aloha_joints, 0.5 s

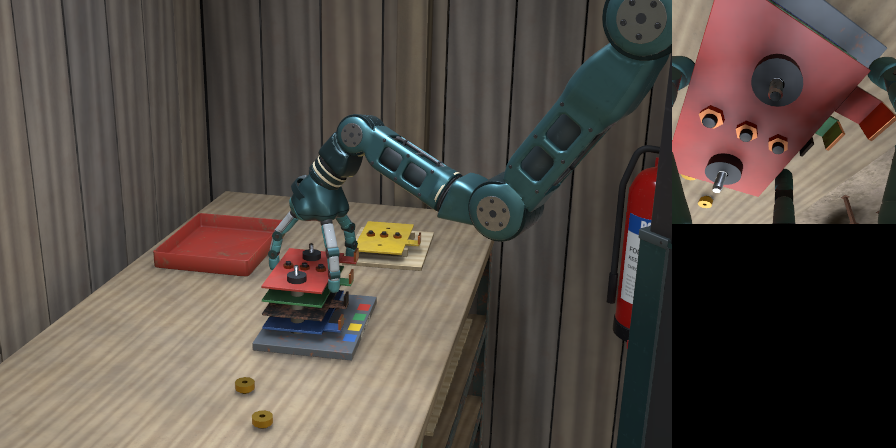R joints 64 27 86 15 -76 159, 326 -441 955, 0 0 -100, -75 66 0, 139, tips 0 -79 152, 67 39 152, -67 39 153. Torso joints 771. Base. Camera 1003 840 1555, -45 -82 -34, -87 49 0
[1.114, 0.465, 1.506, 0.254, -1.320, 2.771, 0.94, 0.000, -0.079, 0.152, 0.067, 0.039, 0.152, -0.067, 0.039, 0.153, 0.771, 0.000, 0.000, 0.000]

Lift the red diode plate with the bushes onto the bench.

[1.114, 0.466, 1.503, 0.254, -1.319, 2.771, 0.76, 0.000, -0.072, 0.154, 0.054, 0.031, 0.154, -0.054, 0.032, 0.154, 0.771, 0.000, 0.000, 0.000]
